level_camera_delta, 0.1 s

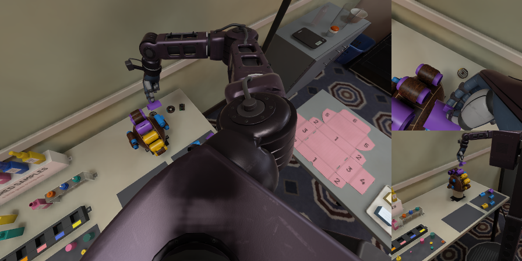R -184 482 354, 7 75 -65, -50 59 63, 1, tips 12 31 104, 20 44 105, 5 46 105, -9 36 47, -18 35 42. Base. Head -51 66. Camera 1549, 0 91 40, 100 0 0

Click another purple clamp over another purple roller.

R447504519493502495499t502514495i497492497m500496498r500500500l500500500 B500500500 E501499
